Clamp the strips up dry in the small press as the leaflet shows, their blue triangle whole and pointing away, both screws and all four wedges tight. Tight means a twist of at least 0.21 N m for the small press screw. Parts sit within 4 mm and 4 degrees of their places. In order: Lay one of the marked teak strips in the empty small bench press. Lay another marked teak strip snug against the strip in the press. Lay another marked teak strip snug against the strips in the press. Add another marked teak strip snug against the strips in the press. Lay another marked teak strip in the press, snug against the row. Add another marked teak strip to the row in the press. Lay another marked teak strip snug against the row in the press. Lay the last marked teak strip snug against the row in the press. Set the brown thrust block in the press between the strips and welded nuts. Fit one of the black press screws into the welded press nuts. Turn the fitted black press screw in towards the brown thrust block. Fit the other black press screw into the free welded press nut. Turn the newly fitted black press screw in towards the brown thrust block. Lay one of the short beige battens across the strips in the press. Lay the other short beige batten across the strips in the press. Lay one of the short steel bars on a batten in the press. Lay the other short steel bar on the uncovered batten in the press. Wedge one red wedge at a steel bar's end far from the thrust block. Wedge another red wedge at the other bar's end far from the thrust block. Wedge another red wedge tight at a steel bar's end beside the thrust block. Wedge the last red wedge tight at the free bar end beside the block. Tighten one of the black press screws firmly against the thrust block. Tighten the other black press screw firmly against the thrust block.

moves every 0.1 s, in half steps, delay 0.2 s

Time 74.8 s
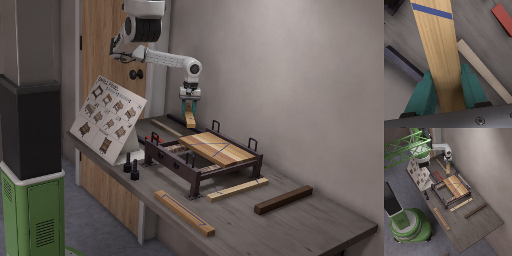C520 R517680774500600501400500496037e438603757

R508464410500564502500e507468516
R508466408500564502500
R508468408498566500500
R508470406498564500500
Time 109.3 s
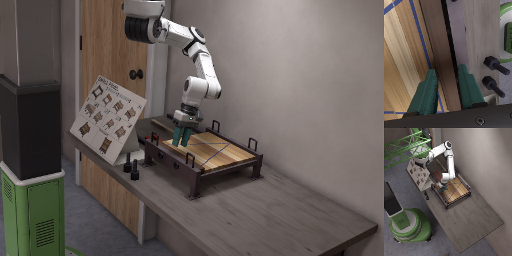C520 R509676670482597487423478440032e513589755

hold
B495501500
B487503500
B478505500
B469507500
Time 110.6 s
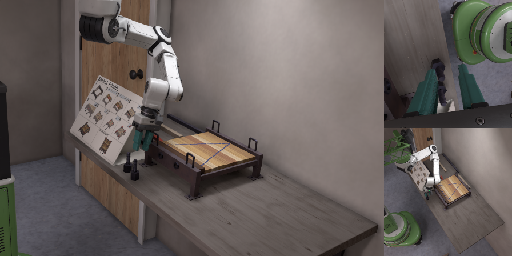C520 R466676650482597487423477440032e471589734

B435514500
B438513501
B441513501
B446512500
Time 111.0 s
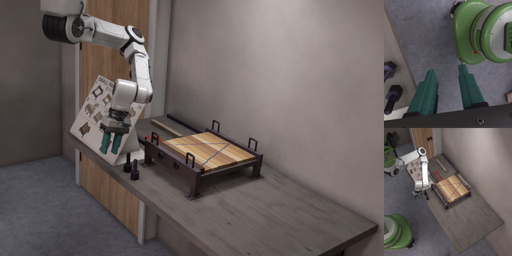C520 R440676637482597487423477440032e444589721

B452511500
B460509500
B468507500
B477505500
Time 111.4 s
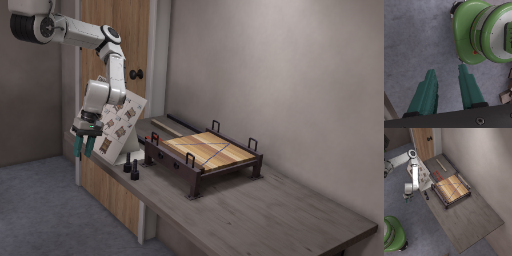C520 R420676627482597487423478440032e424589712

B486503500
hold
hold
R504502502502498498512
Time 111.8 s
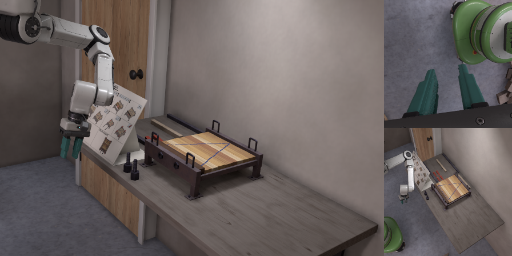C520 R414676624482597487423478440032e418589709

R517510511508486493500
R533520522517472485500
R544524529523462477500
R546524529526456474500
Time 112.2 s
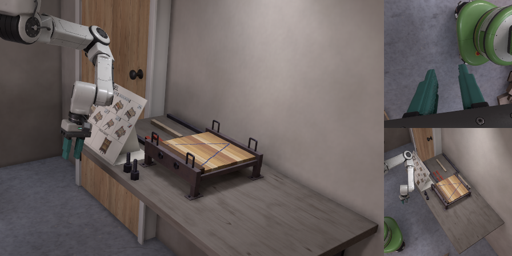C520 R417678627488599491429485431035e418590709

R544522529524454469500
R542522529522452467500e481554487
R540518527520454465500e477558486
R540518525518454463500
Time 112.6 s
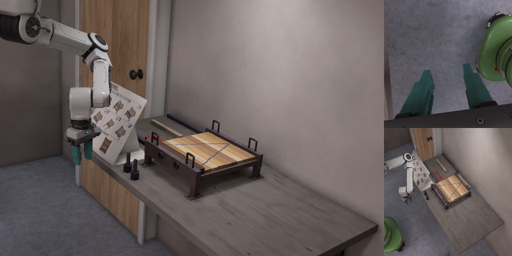C520 R426683633509599508455511412044e416599707

R539516525515456461500
R539516525513456459500
R538514527511456459500
R537514524509458456500
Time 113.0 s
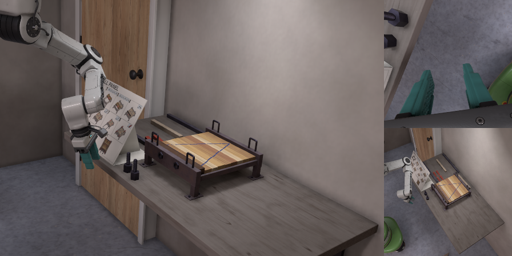C520 R434687637527594522486527405044e412607705

R537514524507462454500e469548482
R537516524503464452500
R536514526501464450500
R538514527499466450500
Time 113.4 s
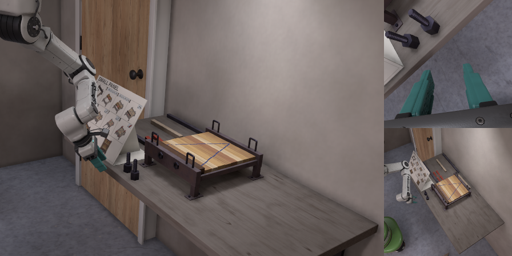C520 R442690643546580538523530408044e407617701

R541516525497468448500
R542516527497472448500
R541516525497478454500
R535514522496484462500
